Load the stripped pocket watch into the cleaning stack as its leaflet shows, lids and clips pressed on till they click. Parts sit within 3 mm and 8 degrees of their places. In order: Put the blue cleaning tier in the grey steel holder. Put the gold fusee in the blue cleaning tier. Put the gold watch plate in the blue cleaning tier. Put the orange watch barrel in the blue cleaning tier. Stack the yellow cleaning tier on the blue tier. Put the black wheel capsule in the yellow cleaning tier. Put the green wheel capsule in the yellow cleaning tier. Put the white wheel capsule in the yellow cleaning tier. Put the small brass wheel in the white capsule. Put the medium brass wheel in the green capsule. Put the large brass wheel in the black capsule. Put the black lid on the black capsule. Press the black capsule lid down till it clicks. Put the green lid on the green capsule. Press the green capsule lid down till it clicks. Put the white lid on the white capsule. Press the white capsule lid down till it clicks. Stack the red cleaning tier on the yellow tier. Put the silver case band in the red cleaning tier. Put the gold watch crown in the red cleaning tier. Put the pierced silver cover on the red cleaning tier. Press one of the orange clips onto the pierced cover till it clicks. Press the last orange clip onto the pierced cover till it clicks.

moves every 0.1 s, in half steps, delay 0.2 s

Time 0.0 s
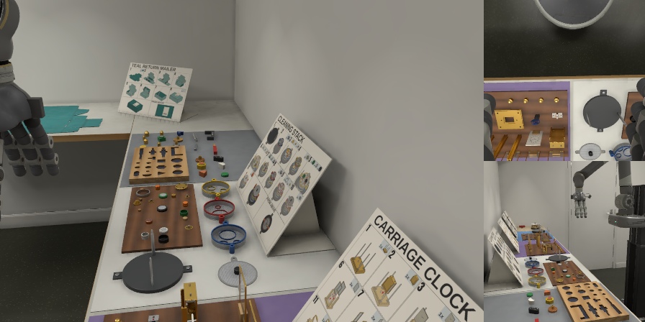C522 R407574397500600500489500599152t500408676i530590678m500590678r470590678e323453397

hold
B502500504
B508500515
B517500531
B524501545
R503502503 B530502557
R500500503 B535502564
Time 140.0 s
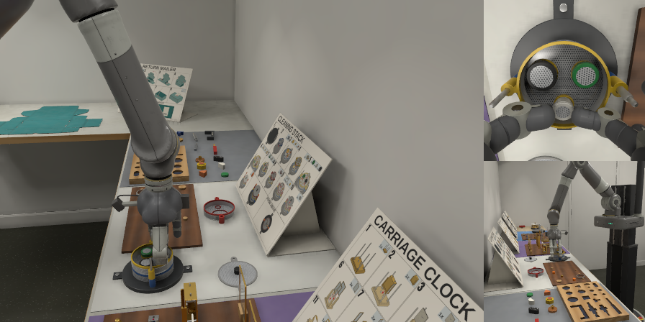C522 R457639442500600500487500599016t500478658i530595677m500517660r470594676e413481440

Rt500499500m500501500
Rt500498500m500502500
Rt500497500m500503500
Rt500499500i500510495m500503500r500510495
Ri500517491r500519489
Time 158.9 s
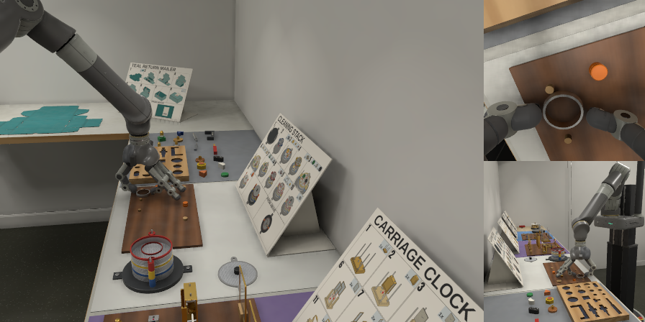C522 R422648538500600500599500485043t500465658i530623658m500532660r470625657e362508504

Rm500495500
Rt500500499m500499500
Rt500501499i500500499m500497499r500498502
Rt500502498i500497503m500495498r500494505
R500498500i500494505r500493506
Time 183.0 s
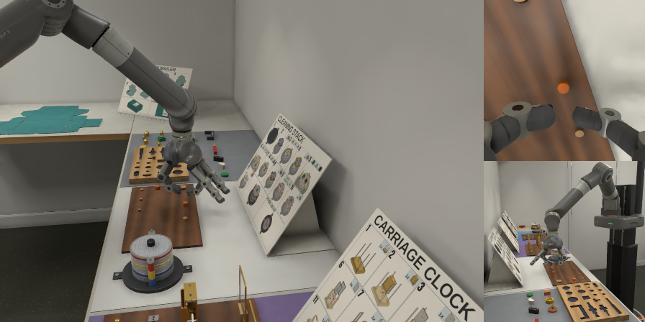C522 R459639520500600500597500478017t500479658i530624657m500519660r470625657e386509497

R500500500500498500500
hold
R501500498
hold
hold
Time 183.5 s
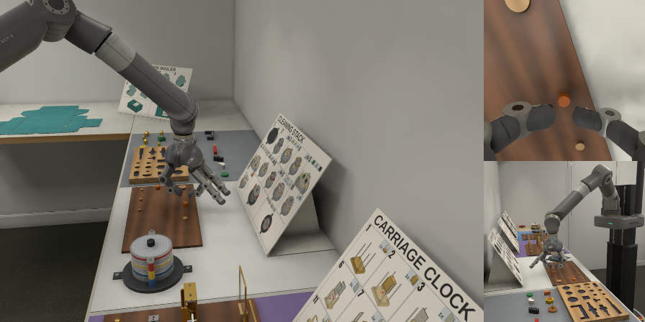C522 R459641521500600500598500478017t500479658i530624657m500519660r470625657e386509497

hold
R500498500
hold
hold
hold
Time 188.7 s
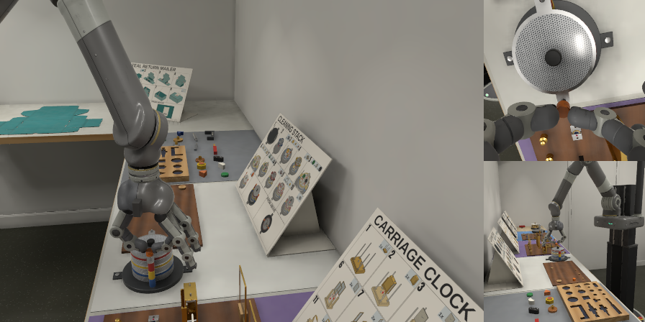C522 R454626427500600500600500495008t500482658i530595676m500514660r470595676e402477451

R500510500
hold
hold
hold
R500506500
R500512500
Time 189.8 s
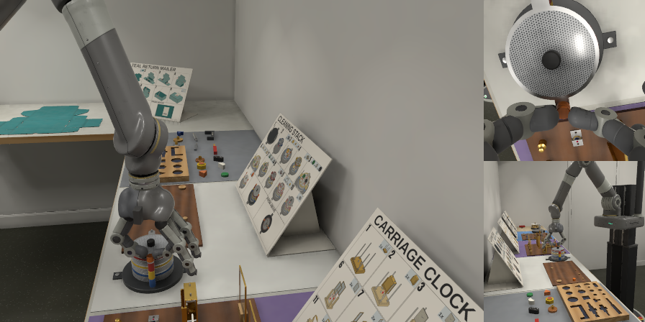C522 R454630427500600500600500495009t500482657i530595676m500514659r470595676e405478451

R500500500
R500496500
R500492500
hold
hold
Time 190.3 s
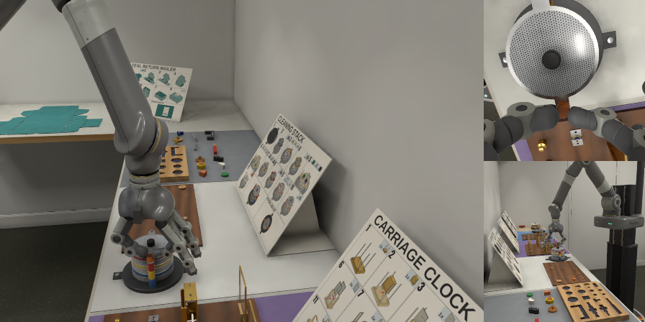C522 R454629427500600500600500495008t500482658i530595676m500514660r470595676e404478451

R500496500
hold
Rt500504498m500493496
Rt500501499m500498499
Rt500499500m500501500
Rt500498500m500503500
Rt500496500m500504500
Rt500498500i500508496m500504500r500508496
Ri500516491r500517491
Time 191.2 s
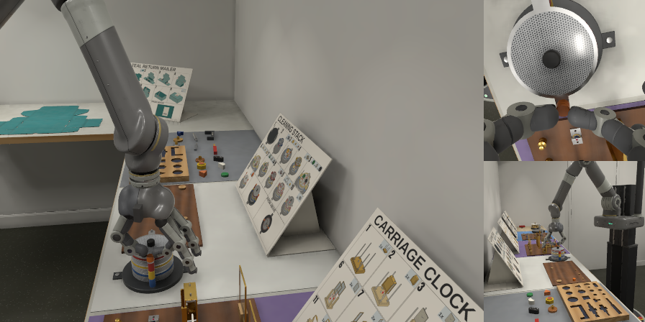C522 R454628427500600500600500495010t500481658i530595676m500515660r470595676e404478451

Ri500517491r500521487
Ri500516490r500519487
Ri500513490r500511491
Ri500511491r500510492
Ri500508493r500505496
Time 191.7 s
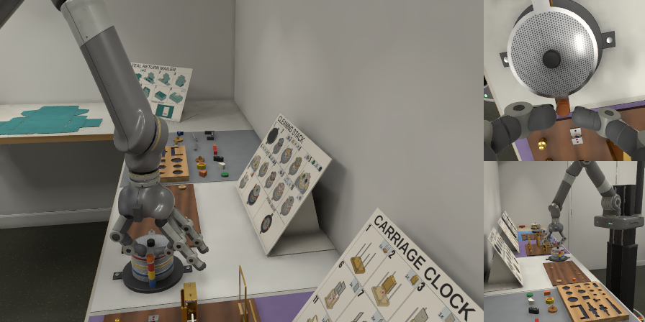C522 R454628427500600500600500495015t500480658i530614665m500518660r470616665e404478451

Ri500505496r500505496
R500498503t500499500m500501500r500504496
R496488517
R492478538r500503497
R486486572r500503497
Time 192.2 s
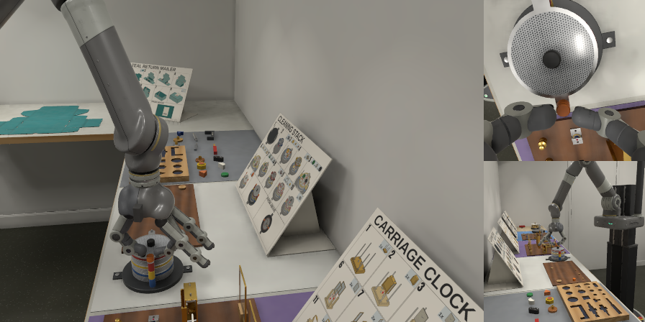C522 R454628427500600500600500495016t500479658i530624657m500518661r470622660e402477452

R482500602
R480506617
R479508618e457512563
R477508617r500503497
R479508618
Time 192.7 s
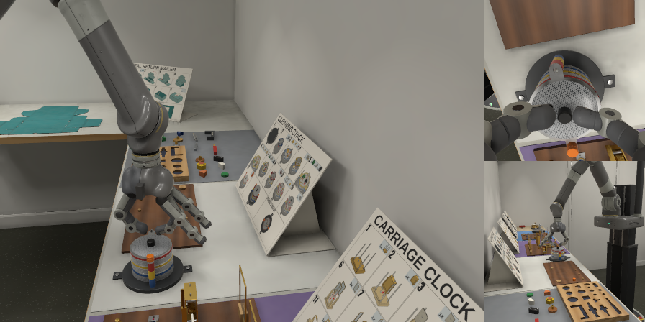C522 R449626452500600500600500495017t500479658i530624657m500519661r470620661e392477466

R479508618
R479508618r500503497
R477508620
R479508618r500503497e459530552
R480506617r500503497
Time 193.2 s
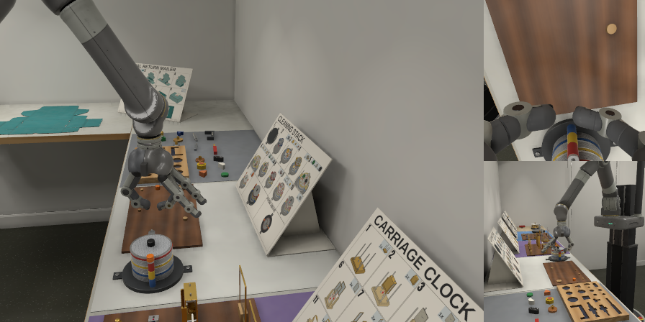C522 R443629484500600500600500495017t500479658i530624657m500519661r470619662e380484481

R479508618r500503497
R479508618
R477508617
R477508617
R480510617r500506495e474550541
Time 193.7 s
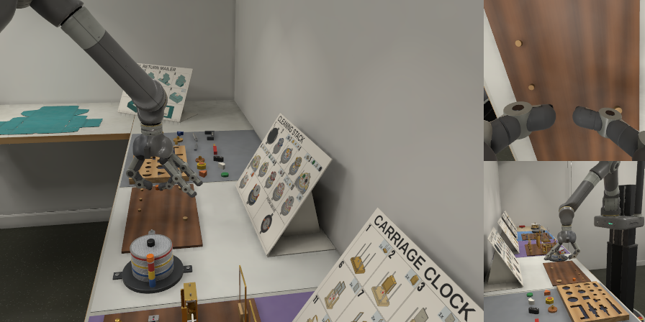C522 R438631517500600500600500495017t500479658i530624657m500519661r470616665e371494494

R481516612
R482524602
R488536563r500505496
R495540525r500505496
R500526506r500505496
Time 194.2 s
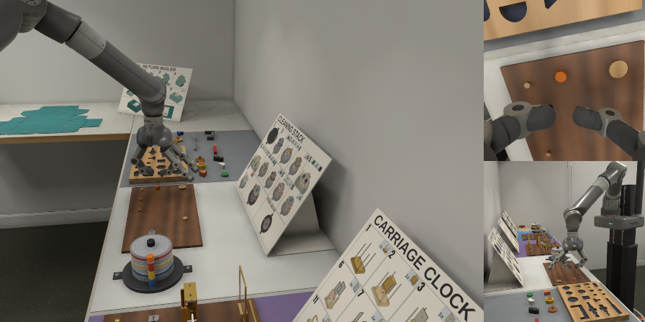C522 R432636548500600499600500495017t500479658i530624657m500519661r470618663e366509504

Rr500504496
Rr500503497
hold
hold
R501500498
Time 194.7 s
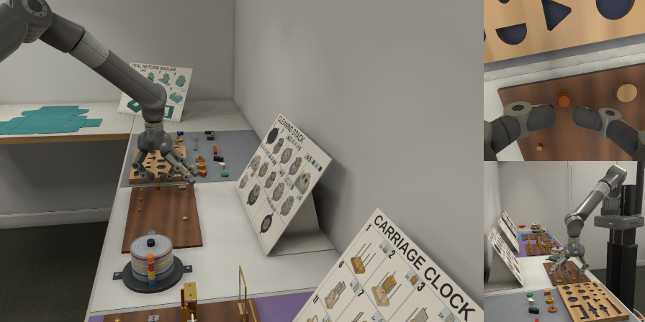C522 R432640549500600500600500495017t500479658i530624657m500519661r470624658e367511504

R501500498
R503500497
hold
hold
hold
R500516500
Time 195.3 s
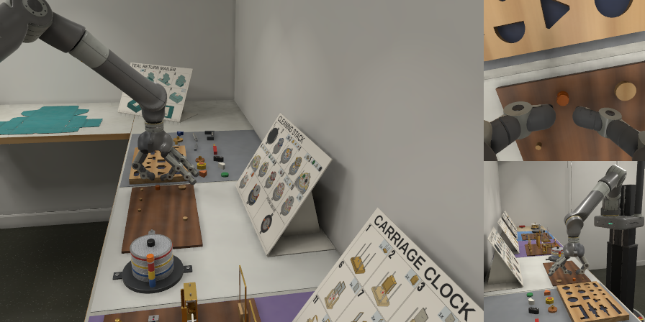C522 R432640549500600500600500495017t500479658i530624657m500519661r470624657e367511504

R500532500
R501534498
R500526500
hold
R498504499
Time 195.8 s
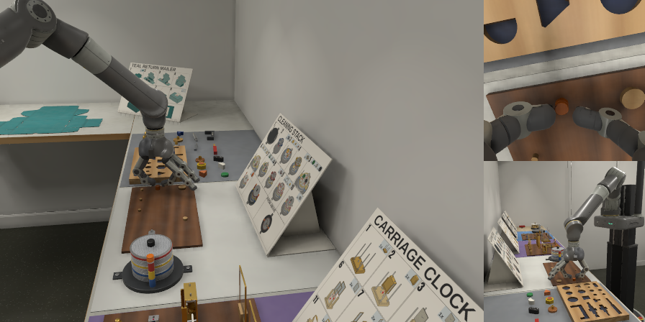C522 R432647549500600500600500495017t500479658i530624657m500519661r470624657e369515506

hold
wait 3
R499498502
hold
hold
hold
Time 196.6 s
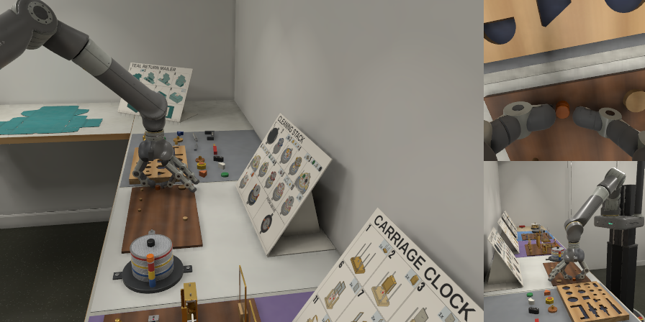C522 R432647549500600500600500495017t500479658i530624657m500519661r470624657e369515506

Rt500505500m500494499
hold
hold
Rt500501500m500499500
Rt500500499i500499501m500497499r500499501
Rt500501498i500495505m500495497r500494505
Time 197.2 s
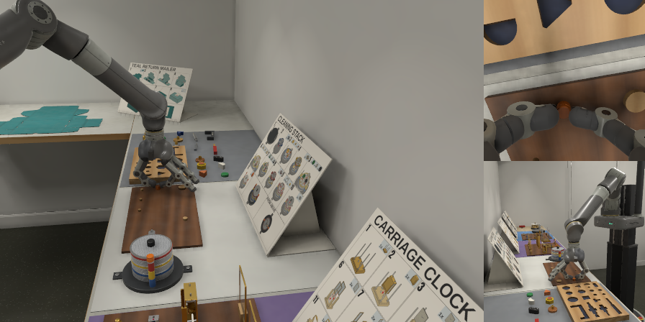C522 R432647549500600500600500495010t500482658i530624657m500515660r470624657e369515506

R500490497i500493506r500493506
R500470494t500503499i500493506r500492506
R506458471i500494505m500495499r500492506
R513458432t500504498i500492506m500495498r500492506e498446475
R519466401t500505498i500492506m500494498r500492505e506440468
R520476386m500492496r500492505
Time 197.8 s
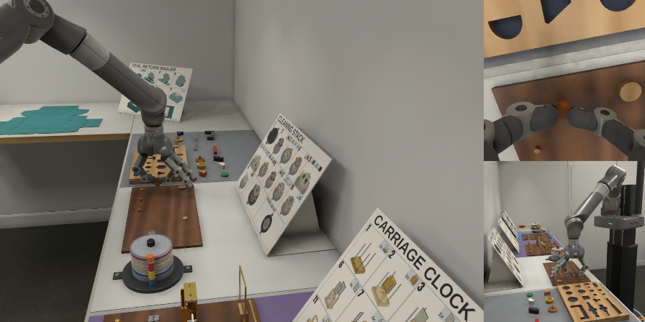C522 R433641544500600500600500495008t500482658i530617664m500514660r470615665e368507502

R522482385i500494504r500492505
R522482385t500505497i500495503r500492505
R522482385r500492505
R520482386i500496502r500493504
R520482386i500496502
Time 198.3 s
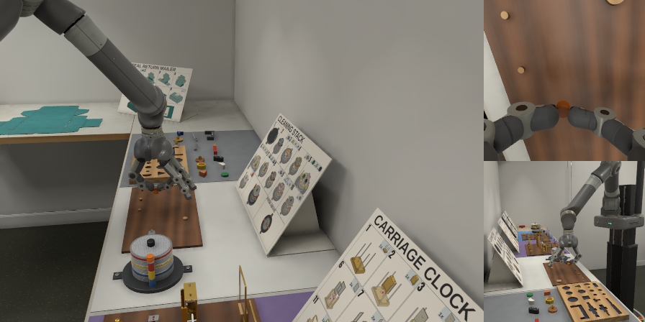C522 R438634513500600501600500495008t500482658i530607671m500513660r470603672e375491490

R520482386i500496502r500497501e527468455
R520484383i500495502e527470455
R522484385
R520482386i500495502r500498501
R520482389i500495502
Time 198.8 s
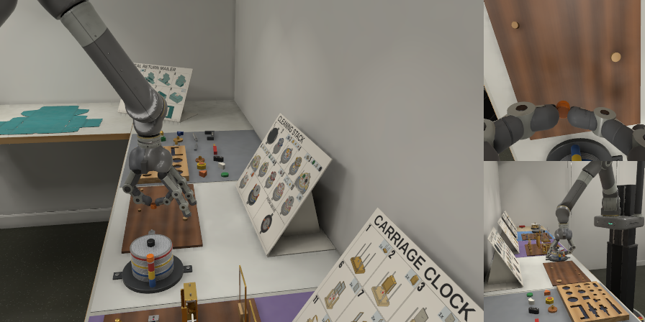C522 R444630481500600501600500495008t500482658i530600674m500514660r470596676e384481476

R516486406
R511490431
R506494458
hold
R501500498
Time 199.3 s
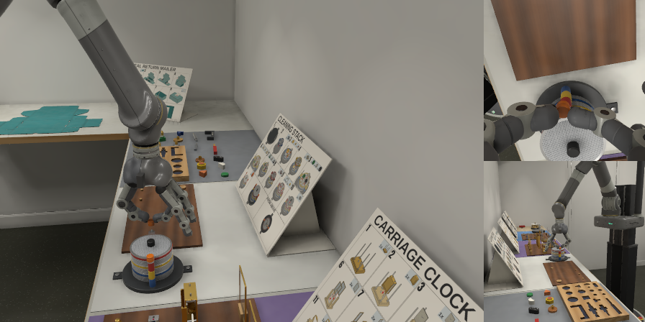C522 R448626456500600501600500495008t500482658i530595676m500514660r470595677e391476464

hold
hold
R500506500
R500512500
R502514501
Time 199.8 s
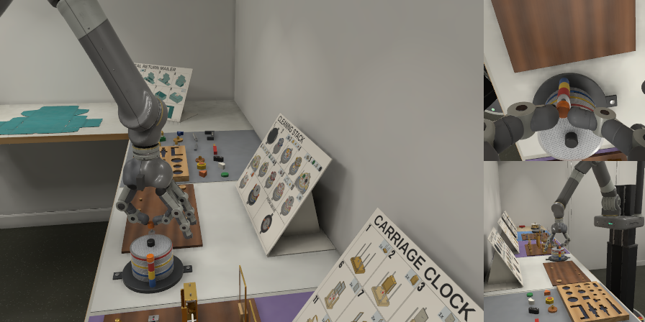C522 R448626455500600500600500495008t500482658i530595676m500514660r470595677e391477465

R502512501
hold
hold
hold
R500506500
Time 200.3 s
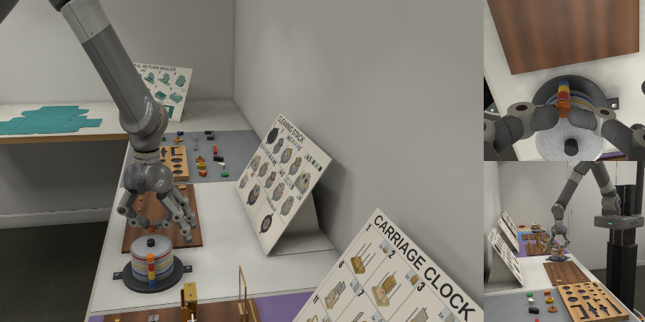C522 R448629455500600500600500495008t500482658i530595676m500514660r470595677e393478465

R500510500
R500512500
R500514500
R500514500
R500512500
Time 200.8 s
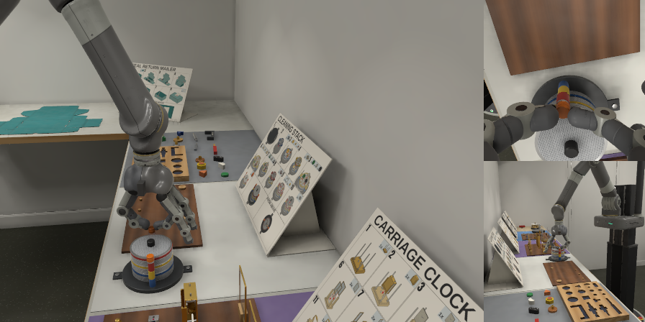C522 R448630455500600500600500495009t500482657i530595676m500514659r470595677e394479465

R500506500
R500500500
R500496500
R500492500
hold
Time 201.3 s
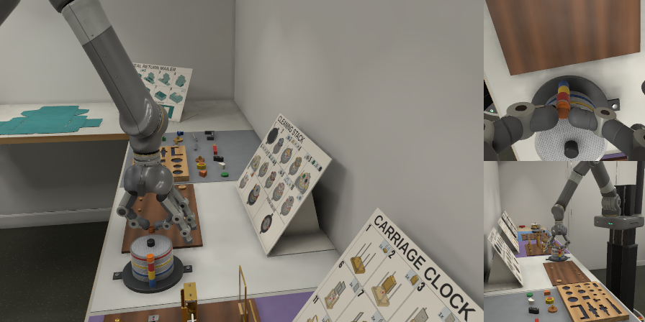C522 R448629455500600500600500495008t500482657i530595676m500514660r470595677e394479465

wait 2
Rt500503499m500496498
Rt500500499m500500499
Rt500498500m500502500
Rt500497500m500503500
Rt500496500m500504500
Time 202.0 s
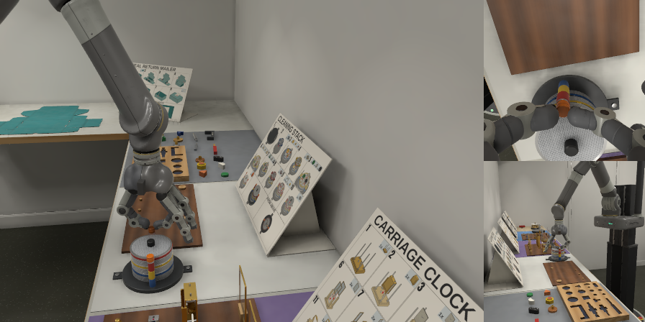C522 R448629455500600500600500495009t500482658i530595676m500514660r470595677e393478465

Rt500498500i500514493r500515492
Ri500520489m500502500r500522487
Rt500501500i500522487r500523486
Ri500516489r500515489
Ri500511491r500510492
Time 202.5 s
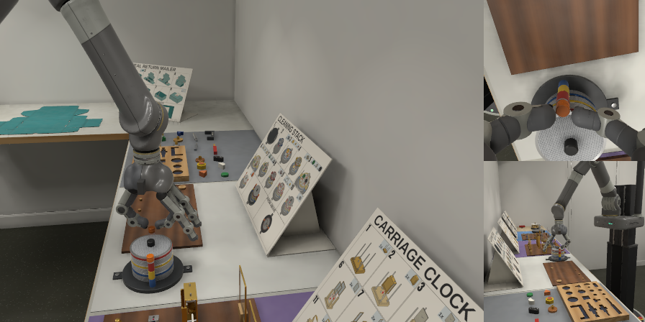C522 R448628455500600500600500495015t500479658i530612667m500518660r470614666e393478465

Ri500507494r500506495
Rr500504496
Ri500503498r500502498
R500488500t500492500m500509500
R500468500t500483502m500517500r500504496
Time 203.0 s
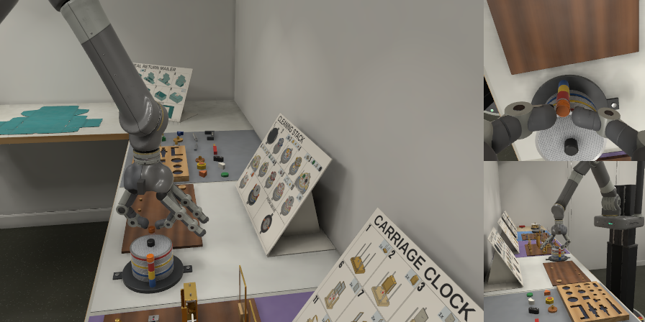C522 R448629455500600500600500495015t500480658i530624657m500518660r470622660e393478465

R491442498t500480507m500522509e455468491
R478420495t500483509m500516509
R457418492i500502498
R432430487
R428452486
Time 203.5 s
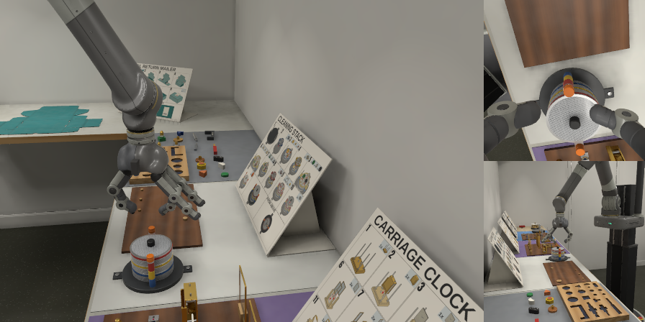C522 R444612454501600501600499495058t500459666i530623659m500540669r470621660e379468459

R444470489t500498501
R468484494t500500499
R487494497
hold
R500500500
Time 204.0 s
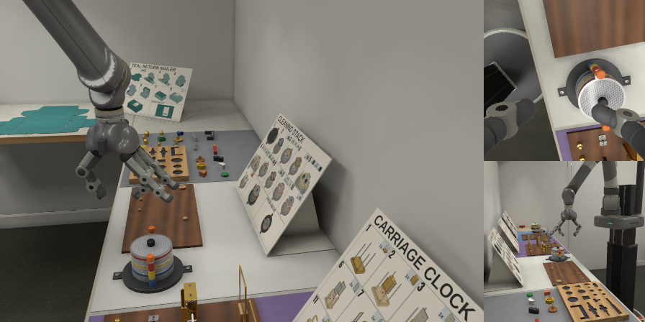C522 R431604452500600501600500495061t500457668i530623659m500541669r470621660e367460449

hold
hold
hold
hold
hold
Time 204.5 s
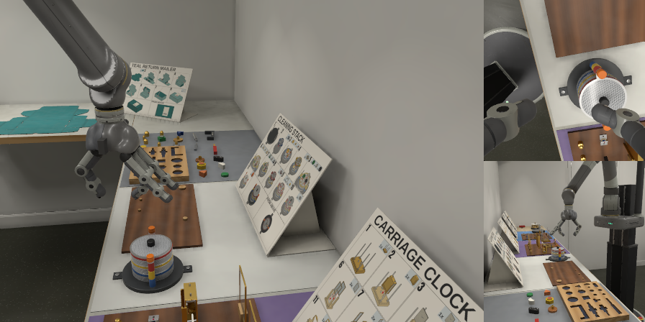C522 R431604452500600500600500495060t500457667i530623659m500541669r470621660e367460449

hold
hold
hold
hold
hold
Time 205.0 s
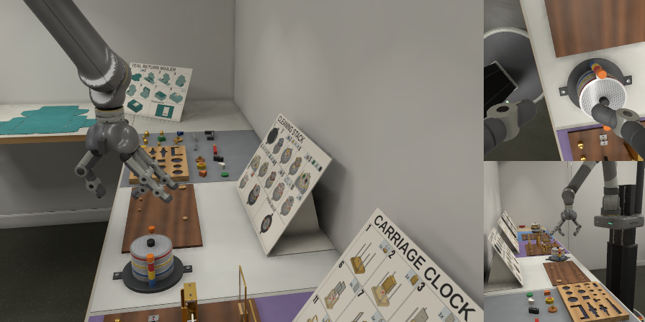C522 R431604452500600500600500495060t500457667i530623659m500541669r470621660e367460449

done
